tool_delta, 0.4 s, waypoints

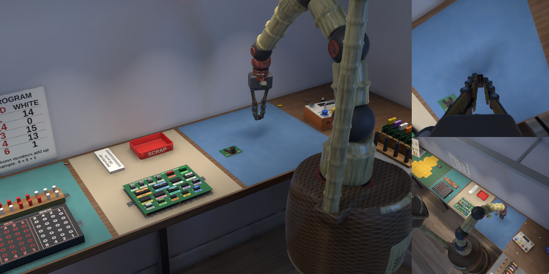R 209 891 1783, 0 100 1, 100 0 10, 14. Base. Camera 990, -1 49 87, 100 1 0

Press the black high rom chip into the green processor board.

R381378498500499540486
